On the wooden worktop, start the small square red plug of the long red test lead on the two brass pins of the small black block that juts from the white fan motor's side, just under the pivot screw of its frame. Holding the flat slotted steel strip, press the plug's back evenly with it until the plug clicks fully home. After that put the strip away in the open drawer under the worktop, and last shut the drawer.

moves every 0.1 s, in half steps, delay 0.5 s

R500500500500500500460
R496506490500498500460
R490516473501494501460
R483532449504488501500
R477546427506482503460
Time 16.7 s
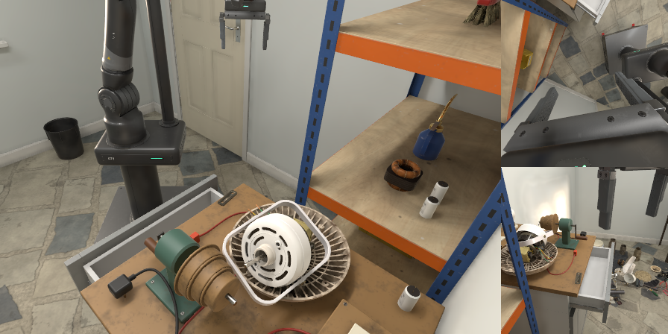C537 R498568490500600500400500495110e406530524

R471554412506478503460
R468558407506476503460
R467558405506476503462
R468558404506478503500
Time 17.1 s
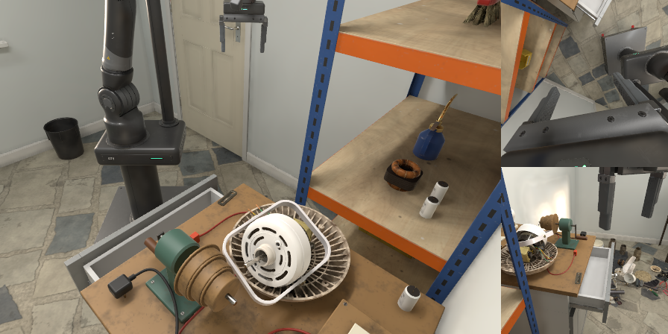C537 R496571485499600501400499490094e405530523

R468560407506478503500
R468560407506476503500
R467558405506476503500
R468558404506476503500
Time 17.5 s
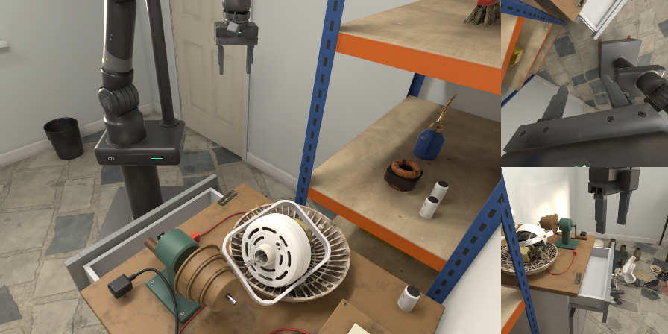C537 R489584464496600505404498472053e407531517

R467558405506478503500
R468560404506478503500
R467558405506476503500
R468560404506476503500
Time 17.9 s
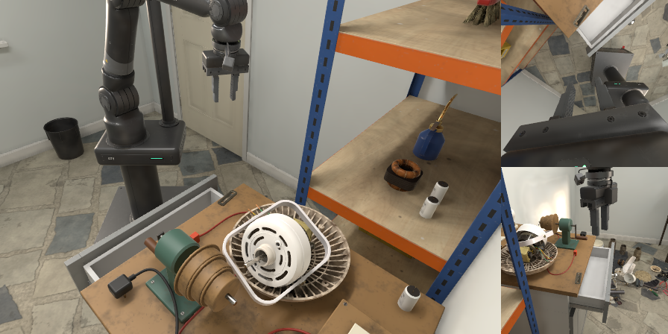C537 R484595447493599509409498459038e411535508

R467558405504476501500
R468560404506478503500
R471560407506478503500
R477566407503480503500
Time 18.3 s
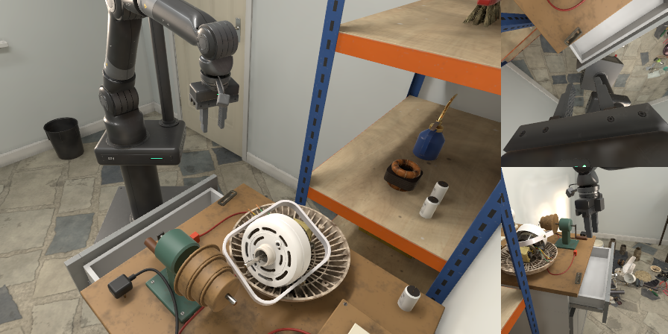C537 R477608425489599513418498442038e416541495

R484566414501484501500
R493568422501488501500
R503568432501492501500
R511570438
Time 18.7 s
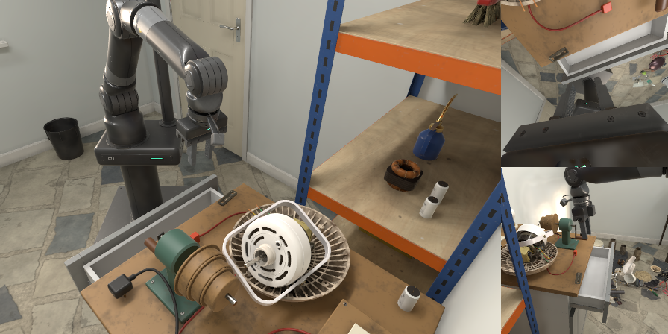C537 R471621406485598515428500430038e420551480

R514562449
R511548460
R508526477
hold
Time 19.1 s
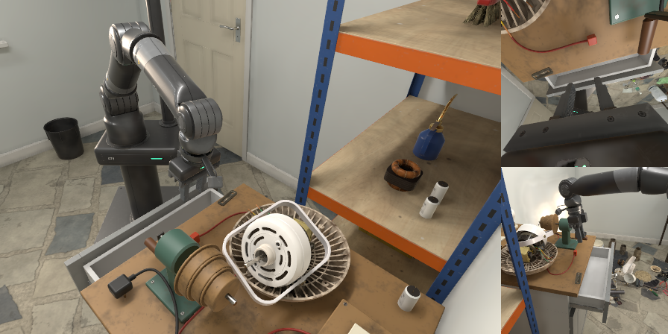C537 R469633392483597515434500425038e424565467

hold
hold
hold
R500502500
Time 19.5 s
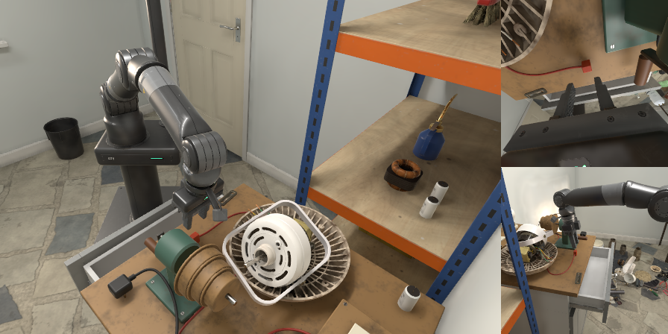C537 R472643384483597515434500425038e428577460

R501512496
R501524490
R501532487
R501534490500502500500
R501532493
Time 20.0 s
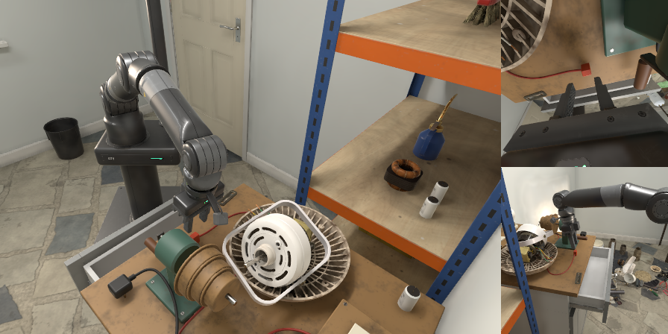C537 R472643384483597515434500425038e428577460

R501528496
R500524497
R500522500
R500512500
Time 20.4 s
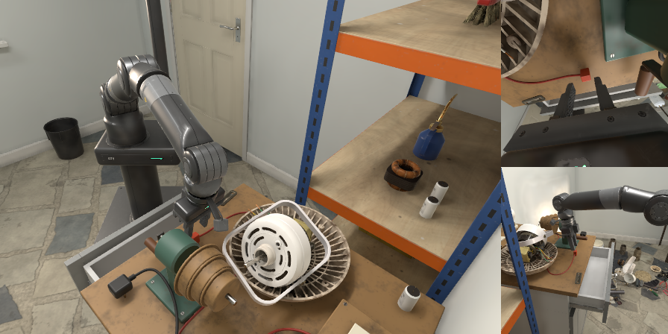C537 R472648382483597515434500425038e429580457

hold
hold
R500500500500500500474
hold
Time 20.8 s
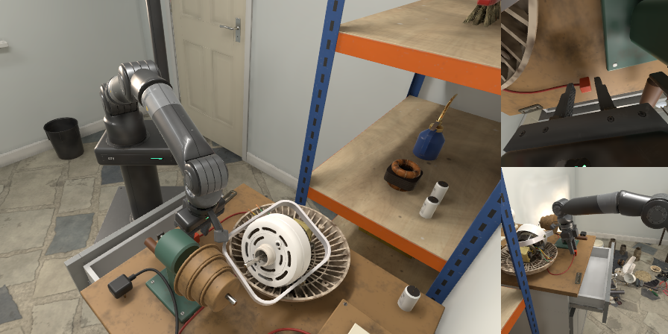C537 R472654381483597515433500425038e429582457

hold
hold
hold
hold
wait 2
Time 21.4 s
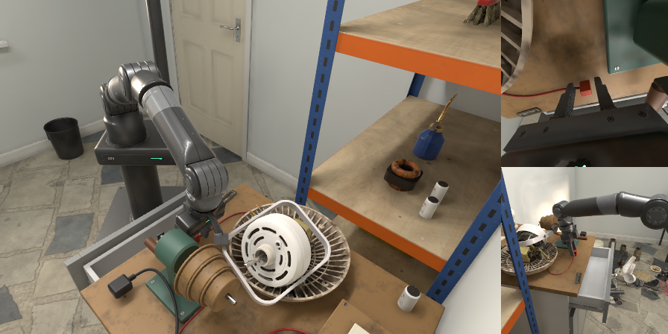C537 R472655381483597515433500425038e429583456

hold
hold
R504482510500498500490
R509464520500494500500
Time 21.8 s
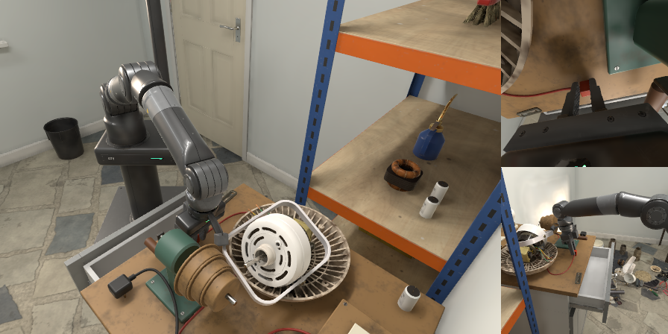C537 R472655381483597515433500425019e429583456

R514448528496486501500
R517448531496476504500
R524452530492462506500e519460544
R527464524489450509500
R530470521487442510500
R528472517486440511500
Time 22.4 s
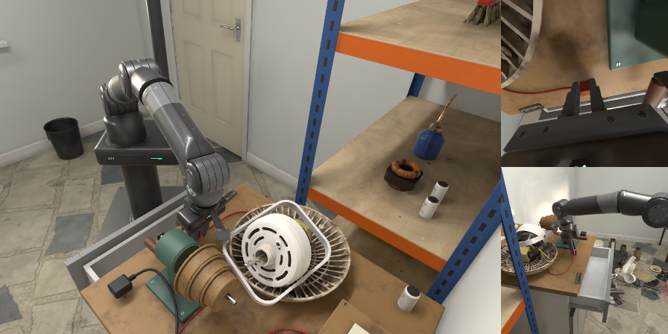C537 R473651384483597514436500424019e429578460

R533472518486440511500
R533472518487440510500
R533476515487440510500
R531478511487438510500
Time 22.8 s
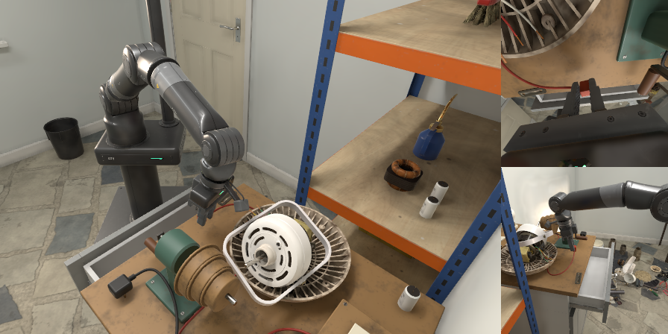C537 R478642389476597502460492409019e433570469

R531482508487438510500
R530484507487440510500
R530488504486440509500
R530490501486440509500
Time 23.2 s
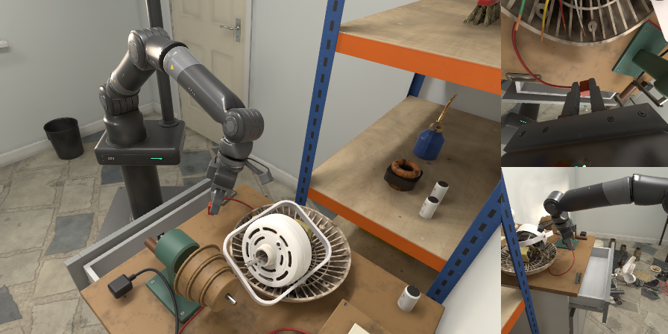C537 R485636393472594479507481402019e434563477

R528494497487440510500
R530496496487440510500
R530496496486438509500
R531496497486438509500
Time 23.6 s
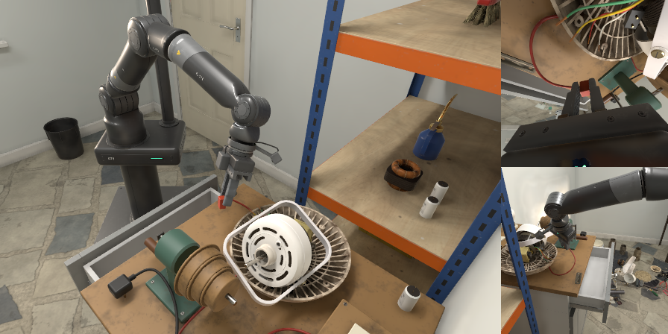C537 R491633394478590463544475414019e432556484

R530494498487440510500
R528496497487442510500
R528496494489446509500
R528498491490452507500
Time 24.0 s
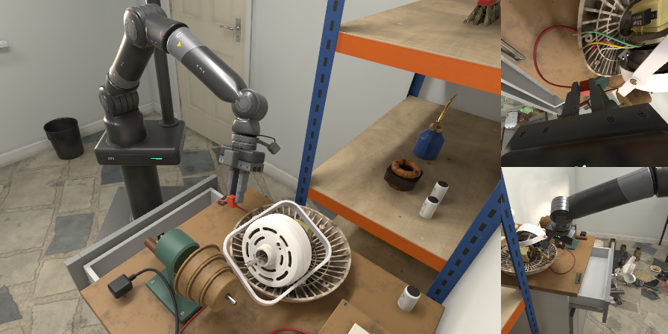C537 R497632393491585448577472442019e428552487

R527504481492464506500
R525508472494476503500
R522508466496484501500
R517504469497490500500
